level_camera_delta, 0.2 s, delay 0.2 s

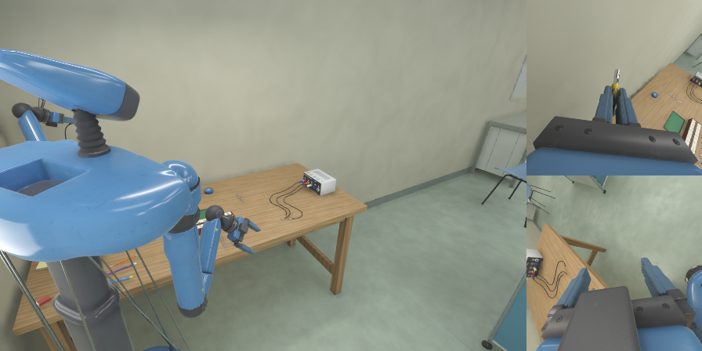R -40 784 964, 67 72 18, -24 44 -86, 94. L -999 391 1440, 33 42 84, 93 0 -37, 12. Base. Camera 1763, 0 44 90, 100 0 0

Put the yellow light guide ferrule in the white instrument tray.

R501500500500500500500 L501499500500500500488 B488511507
